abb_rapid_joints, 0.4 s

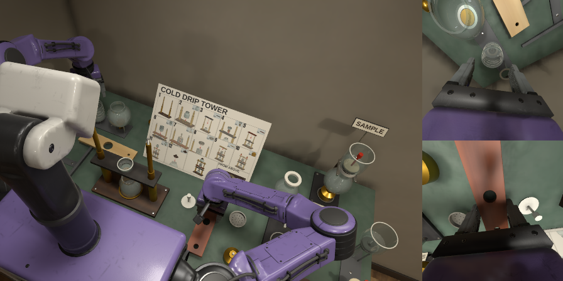R joints 94 47 57 122 -84 -74 98, 376 -158 745, 0 1 -100, -1 100 1, 57. L joints 123 29 7 67 -7 -66 57, 590 425 854, 0 0 -100, -71 70 0, 76. Torso joints 697. Base. Camera -60 -224 1729, 59 14 -79, 37 -92 11
T_ROB_R: MoveAbsJ [93.7,47.4,57.1,122.3,-84.3,-74.2,98.1], vmax, fine, tool0;
T_ROB_R: g_MoveTo 57.2;
T_ROB_L: MoveAbsJ [123.0,28.5,6.8,67.4,-7.5,-66.2,57.4], vmax, fine, tool0;
T_ROB_L: g_MoveTo 75.8;
Set_torso [696.7];
Set_base [0.0,0.0,0.0];

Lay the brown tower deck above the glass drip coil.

T_ROB_R: MoveAbsJ [94.5,48.1,58.1,123.1,-82.5,-75.9,98.2], vmax, fine, tool0;
T_ROB_R: g_MoveTo 45.6;
T_ROB_L: MoveAbsJ [123.0,28.5,6.8,67.5,-7.5,-66.1,57.3], vmax, fine, tool0;
Set_base [0.2,0.0,0.0];
